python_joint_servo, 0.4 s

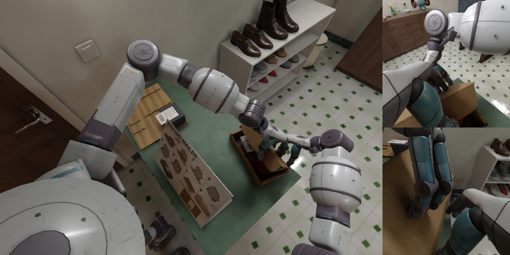R joints 96 22 -64 57 97 -85 -33, 817 -62 849, -45 -3 -89, 30 94 -18, 100, tips 21 -1 154, 29 119 155, 6 120 154. L joints 131 35 -115 103 89 -35 54, 727 -38 952, -27 -31 -91, -90 41 13, 73, tips 23 -10 153, 29 -102 154, 6 -106 154. Torso joints 422. Base. Camera 306 -97 1735, 26 44 -86, 79 -61 -7
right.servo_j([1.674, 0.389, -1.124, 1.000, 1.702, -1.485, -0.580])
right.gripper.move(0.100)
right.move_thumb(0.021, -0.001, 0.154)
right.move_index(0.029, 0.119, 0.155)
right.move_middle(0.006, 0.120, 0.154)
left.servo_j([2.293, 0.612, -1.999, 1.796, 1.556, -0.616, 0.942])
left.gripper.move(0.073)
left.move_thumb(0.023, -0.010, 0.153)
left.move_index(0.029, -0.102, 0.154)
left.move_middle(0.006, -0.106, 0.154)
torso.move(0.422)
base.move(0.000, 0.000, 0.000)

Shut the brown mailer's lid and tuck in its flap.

right.servo_j([1.675, 0.387, -1.124, 0.996, 1.702, -1.487, -0.583])
right.gripper.move(0.105)
right.move_thumb(0.022, -0.005, 0.154)
right.move_index(0.030, 0.121, 0.155)
right.move_middle(0.006, 0.121, 0.154)
left.servo_j([2.200, 0.703, -1.981, 1.950, 0.943, -0.508, 1.308])
left.gripper.move(0.059)
left.move_thumb(0.022, -0.014, 0.153)
left.move_middle(0.006, -0.104, 0.154)
